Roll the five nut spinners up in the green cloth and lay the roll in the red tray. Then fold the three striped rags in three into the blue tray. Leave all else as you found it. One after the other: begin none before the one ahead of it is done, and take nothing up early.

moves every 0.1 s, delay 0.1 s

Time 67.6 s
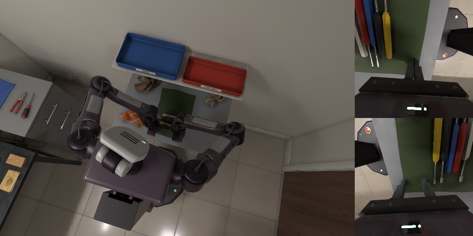C574 R502822315500600500529500596040e568721298 L464822325500600500471500404002e407714354

R500501500500500500493
R500501500500500499493
R500502499501500499493
R500502499501500500493
R500501499500500500493
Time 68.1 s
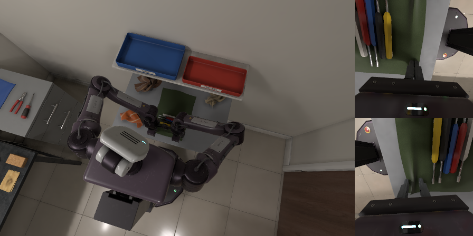C574 R502822315500600500529500596023e567721298 L464822325500600499471500404002e407714354

R501501500500500500493
R501501500500500500493
R501502500500500500494
R500502499500500499496
R500501499500500499497
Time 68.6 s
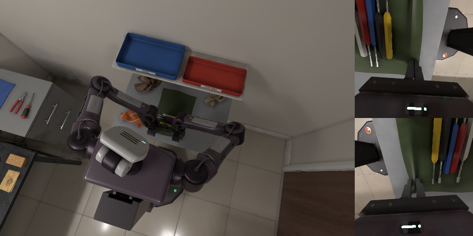C574 R502822316500600500529500596008e568721298 L464822325500600499471500404002e407714354

R500502499500500500497
hold
R501502499500501500497
hold
R500501499
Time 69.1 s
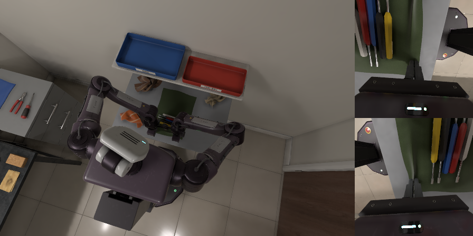C574 R502822316500600500529500596002e567721298 L464822325500600499471500404002e407714354

R500501499500500499504
R500502499
hold
hold
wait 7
R501498500 L500496501
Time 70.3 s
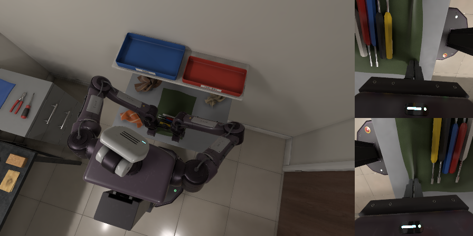C574 R502822316500600500529500596003e567721299 L464822325500600499471500404002e407714354

R501494502501500500500 L501492503
R501491503 L501490504
R501490503 L501490504
R501491504 L501490505
R501491505 L502491507501500500500
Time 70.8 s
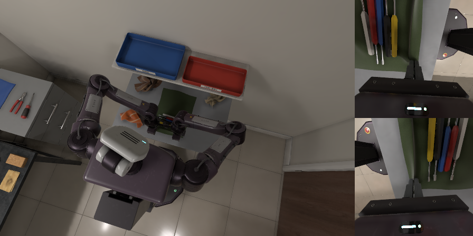C574 R503818317500600501529499596003e568719298 L465817327500600499471500404002e406712355

R502491507 L502492509
R503492508 L503492510
R503493508500500501500 L503493510
R502493508 L502494510
R502494509 L503494510
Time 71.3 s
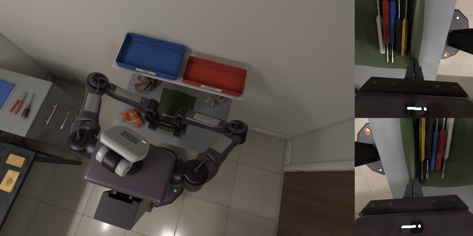C574 R504814322499600500529500596003e569717299 L466813333500600500471500404002e405709355

R502496509500500501500 L503495511499500499500
R503497509499500502500 L503497511
R503498510500500502500 L502499510498500498500
R502499509500500503500 L502500510498500498500
R502500508500500503500 L503501510498500498500
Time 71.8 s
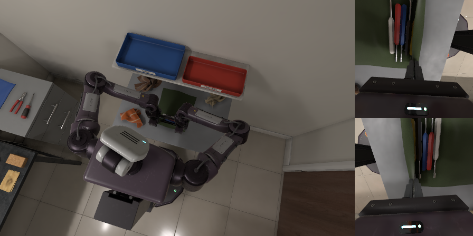C574 R506812327496600500529501596003e570715298 L468812339503600498471498404002e404707356

R503501508499500503500 L503501509498500497500e497498500
R503502508499500503500 L502502508498500497500e497498500
R502502507500500503500 L502502508498500498500
R502502507500501503500 L502502508498500498500
R501502506500501503500 L502502508498500498500
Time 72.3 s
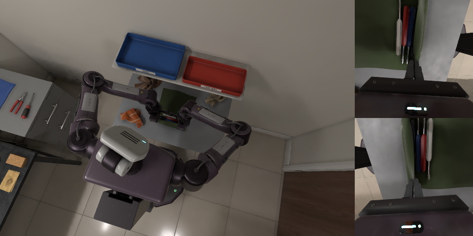C574 R508813332490600499529504596003e571715297 L470813344507600494471496404002e402706356

R502502506500500503500 L501502507498499498500
R502502505 L501502506499499498500
R502502505500500502500 L502502506499500498500
R501502505499500502500 L501502506
R501501505499500502500 L501501505499500499500
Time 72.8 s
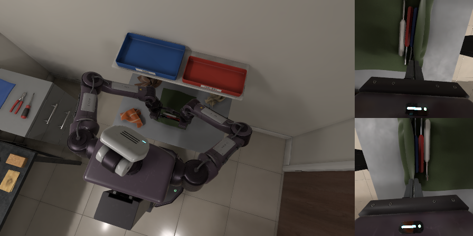C574 R509815335486599498529506595003e572715296 L471814348510599491471494404002e400707355

R501501505 L502502505498500498500
R501502504500500502500 L501502505
R501502504 L501502505499500499500
R502502504500501501500 L501501504499500499500
R501502503500500502500 L501501504499500499500
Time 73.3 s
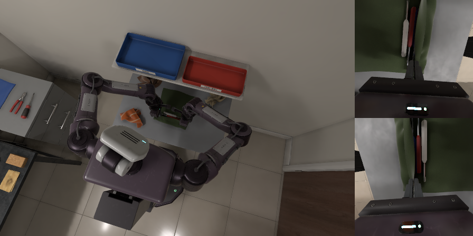C574 R509816338483598497529508595003e572716296 L472816351513598488471492405002e400708355

R501501503 L501502504
R501500502 L500501502500500499500
hold
hold
hold
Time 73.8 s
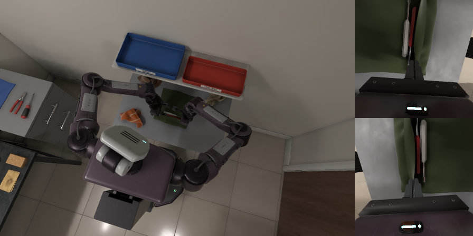C574 R510817340481598497529508595003e572716296 L472816353514598487471492405002e400709355

hold
R501500502503500499500 L501500502503500499500
R502500505507500498500e503497498 L501500506507500498500
R501500506509500497500 L501500506509500497500
R501500506509500497500 L501500506509500497500
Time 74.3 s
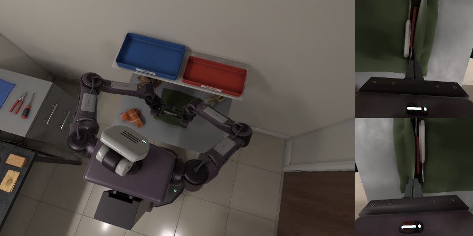C574 R511817341483598504529501596003e573715295 L473817355516598494470499404002e399709355

L500500503
R501499500
hold
hold
hold
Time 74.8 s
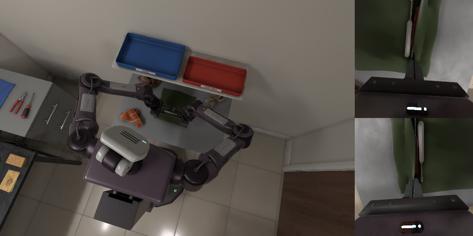C574 R511817343485598510529495596003e574715294 L473817356518598499471505405002e397709355

R499499499501501500514 L499499499501499500514
hold
R500500499500500500500 L499499499500500500500
hold
hold
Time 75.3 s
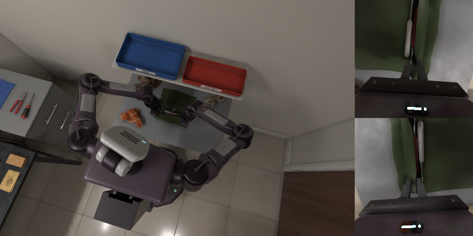C574 R511817343484598510529495595017e574715294 L473817356518598500471505404016e397709355

hold
hold
R500499501501500499500 L500500501501500500500
R501499503502500499500 L501500503502500499500
R501499505503500499500 L501499504503500499500
R501500506504500499500 L501499504503500499500
